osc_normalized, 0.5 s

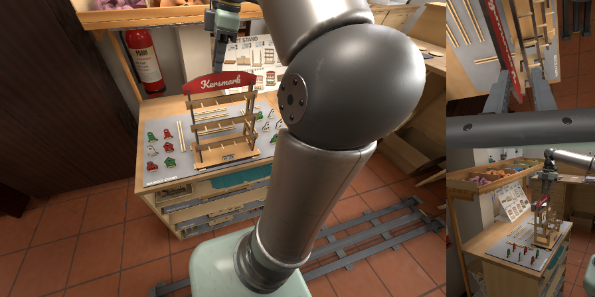R 459 15 354, 3 18 -98, -99 13 0, 24. Base. Camera 7 128 551, 62 -18 -76, -28 -96 0

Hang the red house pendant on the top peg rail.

[-0.196, 0.450, -0.051, 0.057, -0.025, -0.541, 0.56, 0.000, 0.000, 0.000]
